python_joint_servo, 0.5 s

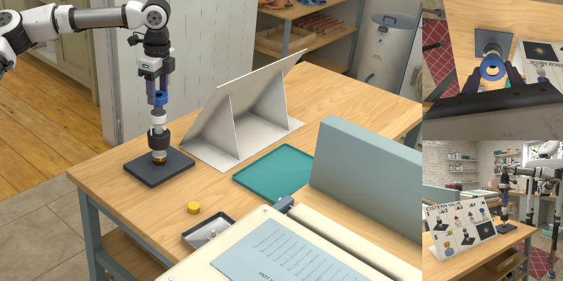R joints -19 114 84 87 66 97 -157, 706 -251 240, 0 0 -100, 100 -7 0, 53. Torso joints 575. Base. Camera -331 -782 845, 79 29 -54, 36 -93 4
arm.servo_j([-0.333, 1.993, 1.464, 1.523, 1.150, 1.693, -2.744])
arm.gripper.move(0.053)
torso.move(0.575)
base.move(0.000, 0.000, 0.000)

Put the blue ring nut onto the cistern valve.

arm.servo_j([-0.339, 1.958, 1.500, 1.570, 1.182, 1.642, -2.762])
arm.gripper.move(0.042)
